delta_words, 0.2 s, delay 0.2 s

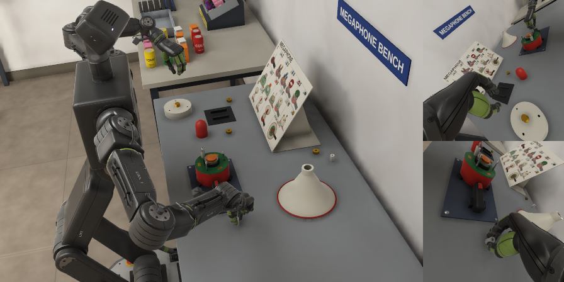R -16 1136 1119, 0 100 0, 35 0 94, 6, tips 15 35 124, 24 55 126, 7 57 125, -10 40 62, -21 39 56. L -226 962 1815, 17 98 -12, -81 21 56, 19, tips 15 -30 124, 24 -64 125, 7 -64 125, -10 -40 66, -21 -39 59. Base. Camera 1163, -5 59 80, 100 8 0

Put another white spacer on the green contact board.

R left 1 up 43 away 7 close 6t501508498i499495498m500497498r500501495l500501497 L right 0 close 1t500500500i500500500m500500500r500500500l500500500 B500500500
